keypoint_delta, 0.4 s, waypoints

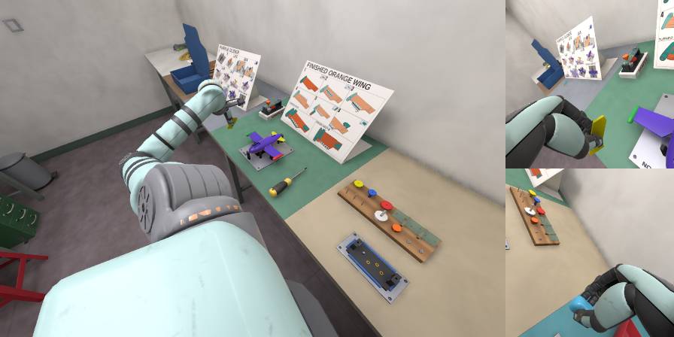R 465 424 -73, 0 100 0, 59 0 81, 13, tips 13 26 104, 18 51 105, 3 52 105. L -130 418 636, 17 98 5, 25 1 -97, 0, tips 13 -33 103, 18 -42 105, 4 -43 104. Base. Head 66 46. Camera 1386, -7 74 67, 100 10 0

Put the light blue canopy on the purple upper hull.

R500500501507500510492500489t502515495i499488495m500496498 L500501501500499500500499500t505465477i496531476m500513491 B508464502 E500500
